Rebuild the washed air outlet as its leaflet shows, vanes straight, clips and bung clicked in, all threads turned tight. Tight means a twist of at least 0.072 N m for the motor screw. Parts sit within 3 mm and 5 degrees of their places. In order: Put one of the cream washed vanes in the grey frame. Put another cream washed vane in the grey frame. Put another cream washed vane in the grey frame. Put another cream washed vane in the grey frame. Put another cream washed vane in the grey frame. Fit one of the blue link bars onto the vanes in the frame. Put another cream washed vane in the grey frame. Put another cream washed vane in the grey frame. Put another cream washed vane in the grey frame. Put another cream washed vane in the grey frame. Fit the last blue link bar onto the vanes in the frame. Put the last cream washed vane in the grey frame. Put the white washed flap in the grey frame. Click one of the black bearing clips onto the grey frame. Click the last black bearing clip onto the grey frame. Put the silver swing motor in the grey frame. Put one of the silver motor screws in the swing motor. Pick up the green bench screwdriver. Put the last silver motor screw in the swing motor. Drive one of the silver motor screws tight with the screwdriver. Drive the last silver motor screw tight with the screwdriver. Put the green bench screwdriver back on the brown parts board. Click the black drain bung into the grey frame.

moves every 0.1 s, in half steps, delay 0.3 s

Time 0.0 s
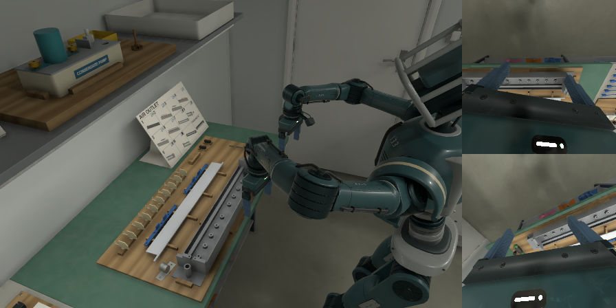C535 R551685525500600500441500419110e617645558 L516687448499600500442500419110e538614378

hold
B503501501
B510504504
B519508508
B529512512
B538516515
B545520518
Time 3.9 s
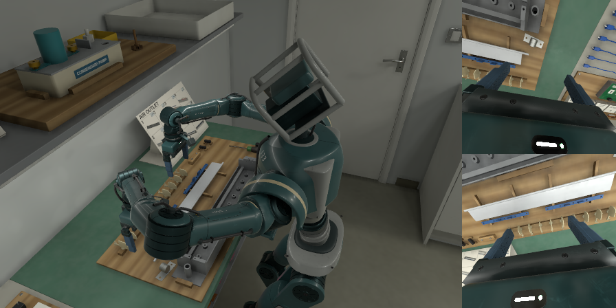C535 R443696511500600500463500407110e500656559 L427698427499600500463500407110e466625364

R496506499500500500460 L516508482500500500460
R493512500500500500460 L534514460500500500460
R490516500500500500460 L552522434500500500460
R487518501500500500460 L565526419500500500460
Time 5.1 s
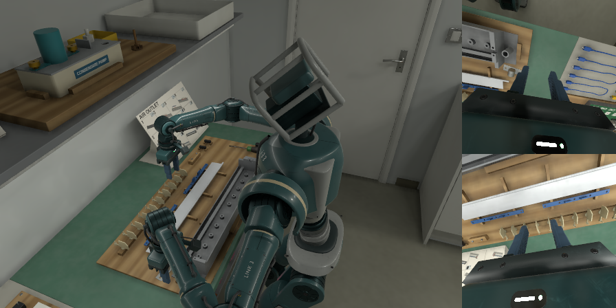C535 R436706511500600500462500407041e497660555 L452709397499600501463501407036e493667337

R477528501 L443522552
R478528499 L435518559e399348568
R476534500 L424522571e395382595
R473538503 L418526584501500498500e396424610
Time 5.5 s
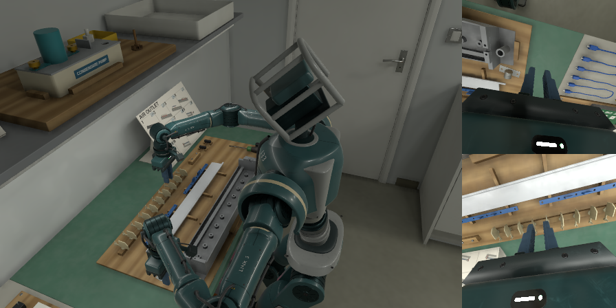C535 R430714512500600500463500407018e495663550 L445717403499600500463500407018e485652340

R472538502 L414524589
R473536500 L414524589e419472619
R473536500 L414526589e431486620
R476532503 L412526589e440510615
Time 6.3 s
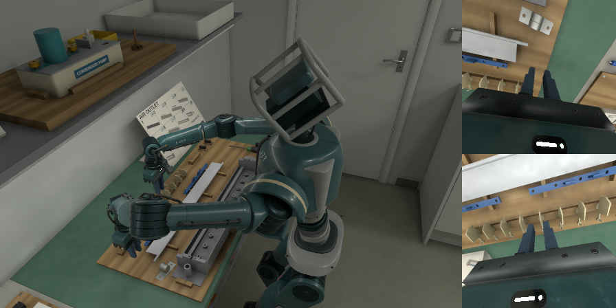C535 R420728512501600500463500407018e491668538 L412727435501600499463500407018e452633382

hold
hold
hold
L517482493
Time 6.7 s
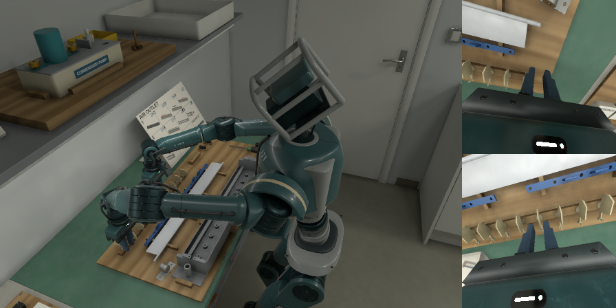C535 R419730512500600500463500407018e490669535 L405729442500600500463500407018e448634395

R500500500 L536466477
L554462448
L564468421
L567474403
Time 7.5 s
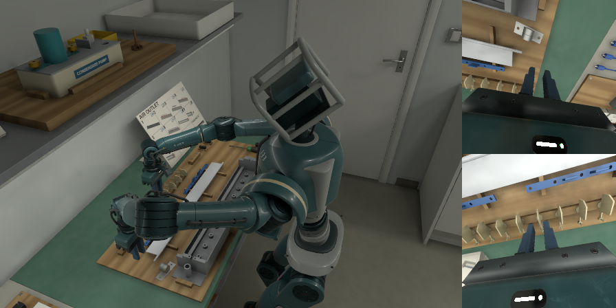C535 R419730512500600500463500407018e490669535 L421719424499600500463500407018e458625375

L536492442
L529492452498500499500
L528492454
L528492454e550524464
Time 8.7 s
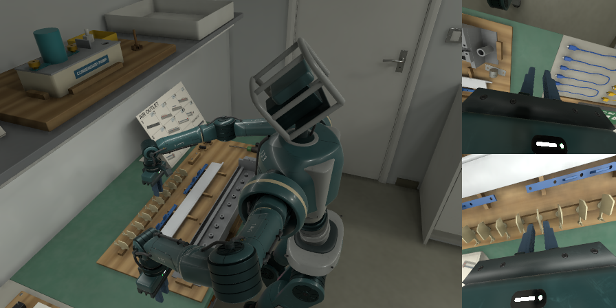C535 R419730512500600500463500407018e490669535 L447712384499600500463500407018e498625341

hold
hold
Le503514492
Le510534480
Le510550475
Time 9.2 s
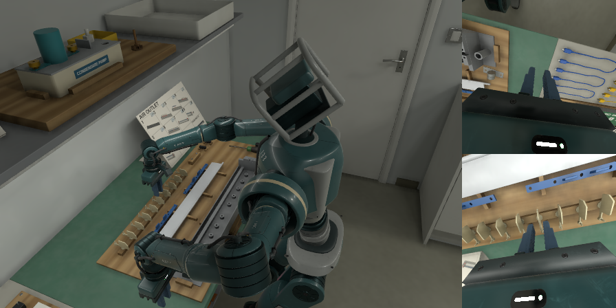C535 R419730512500600500463500407018e490669535 L448712381500600500463500407018e502622342

Le510552475
Le507550480
Le503544485
Le505542486
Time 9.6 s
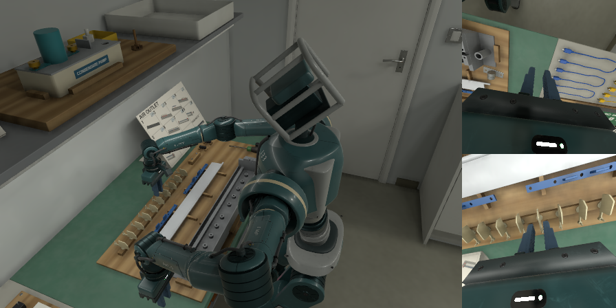C535 R419730512500600500463500407018e490669535 L448712381500600500463500407018e503628339

Le503540490
Le500536493
Le503534492
Le502532494
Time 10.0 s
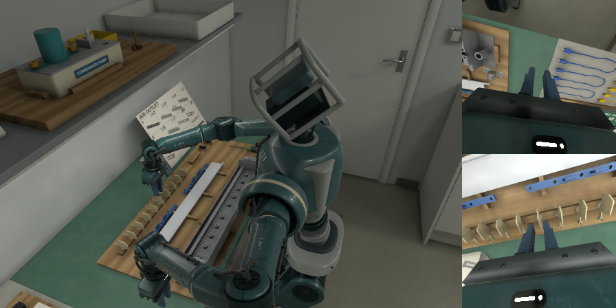C535 R419730512500600500463500407018e490669535 L448712381500600500463500407018e505638335

L499500502e502532494
Le501528496
Le500526497
Le498524499
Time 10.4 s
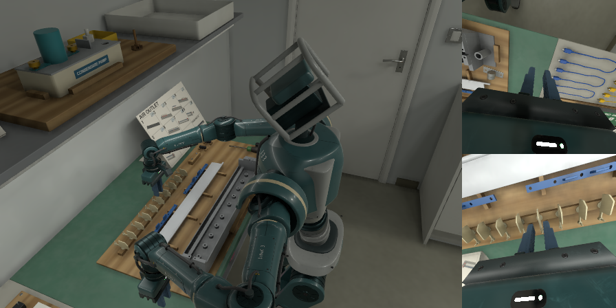C535 R419730512500600500463500407018e490669535 L448712381500600500463500407018e505647333

Le498524499
Le500528497
hold
Re502500501 Le501522498
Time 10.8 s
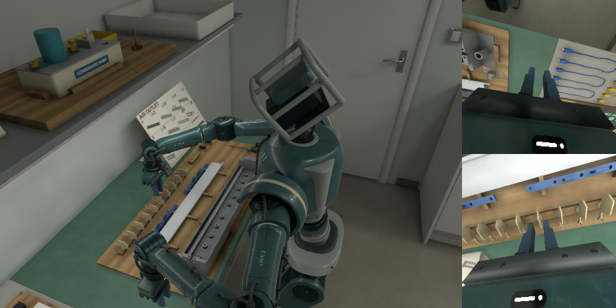C535 R419730512500600500463500407018e490669535 L448712381500600500463500407018e505651333

hold
hold
hold
R499500502 L487504518
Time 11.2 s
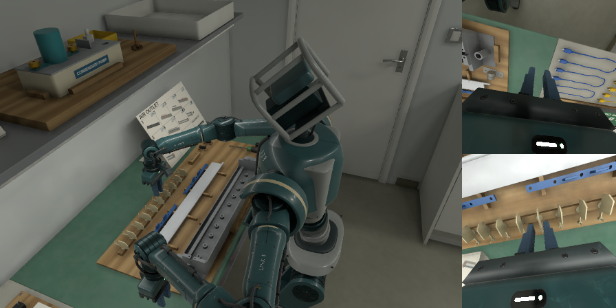C535 R419730512500600500463500407018e490669535 L448712381500600500463500407018e505656333

R497502500 L473510537
L455518559
L442522577
R497502500 L435524587500502500500
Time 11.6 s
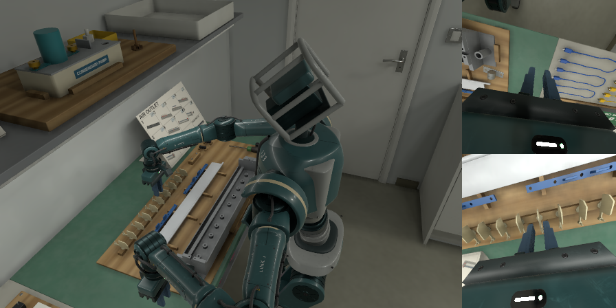C535 R419730512500600500463500407018e490669535 L447712383500600500463500407018e504657333

R497504500e499502494 L434524588e396500559
R498504499 L434524588
R498504499 L433522590
R497504500 L436524589
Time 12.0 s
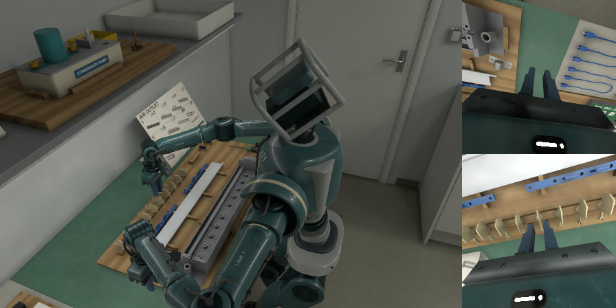C535 R418731512500600500463500407018e490669534 L436717398500600500463500407018e484657341

L433524590
R497502500 L433526590e433504587
L433524590
L433522590
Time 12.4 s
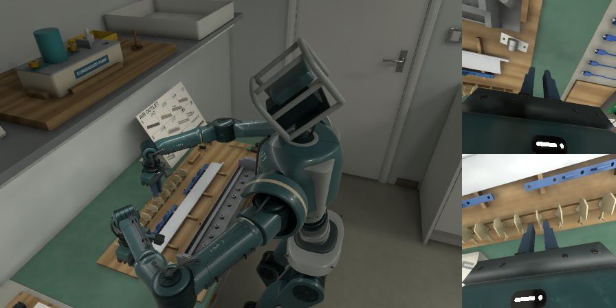C535 R417731512500600500463500407018e489670533 L420722419501600500462500407018e460659361

R499500502 L434524588
L438524583
R498502499 L444520575
R498502499 L458514556
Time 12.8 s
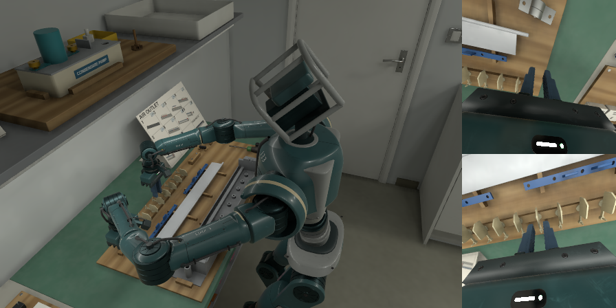C535 R417732512500600500463500407018e489670533 L407727437501600500462500407018e450660377

R498502499502500501500 L473508535
L487504515
L495502504
hold
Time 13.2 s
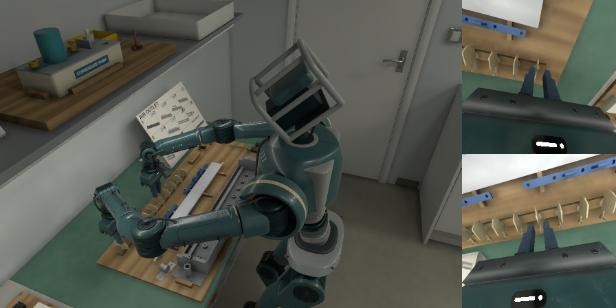C535 R417732512500600500463500407018e489670532 L395732453501600500462500407018e444664399

hold
hold
R504510501498502499500 L498510496
R507520500 L497520493499498502500
R506524499 L499524494
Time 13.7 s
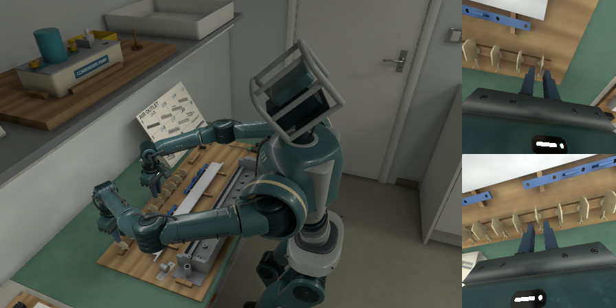C535 R417732512500600500463500407018e489670532 L394732454500600500462500407018e444665400

R503522500 L500522497
R502520501 L500522497
R500518500 L500518500
R500514500 L500514500
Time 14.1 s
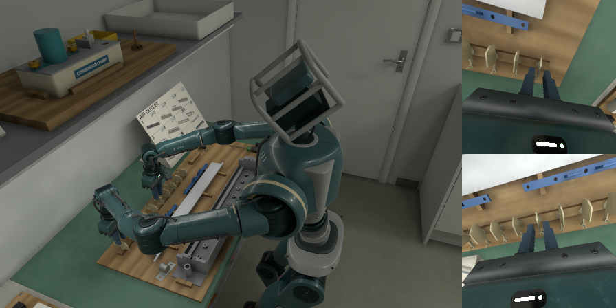C535 R418736512500600500462500408018e490673532 L394736453500600500463500407018e444667400

R500510500 L500510500e500498503
hold
hold
hold
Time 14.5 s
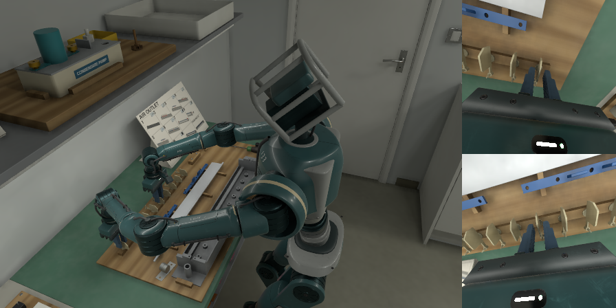C535 R418740512500600500462500408018e490674531 L394740453500600500463500407018e445668401

R500500500500500500482 L500500500500500500482
hold
hold
hold
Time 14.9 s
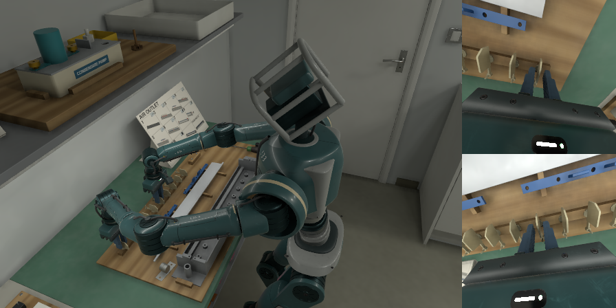C535 R418740512500600500462500408018e490674531 L394740453500600500463500407018e445668401

hold
hold
hold
hold
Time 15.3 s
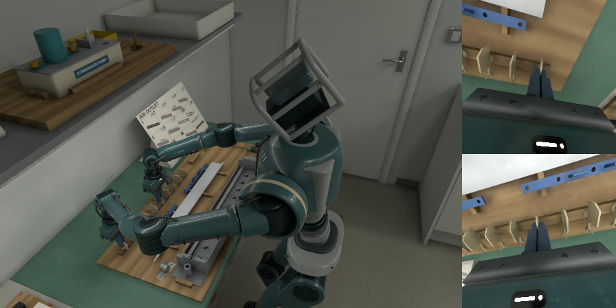C535 R418740512500600500462500408002e490674531 L394740453500600500463500407002e445668401

R500486500 L500488500
R500472500 L500472500
R501454498 L501452498
R508448496 L510444497
R534456490 L539458494
R563474481 L569476490
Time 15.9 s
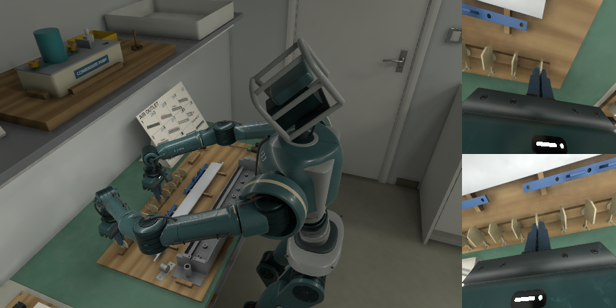C535 R418736512500600500462500408002e490673532 L394736453499600500463499407002e444666400

R585488475 L591490486e514484436
R601496469 L605496484
R610500466 L614500481
R614502464 L620502480
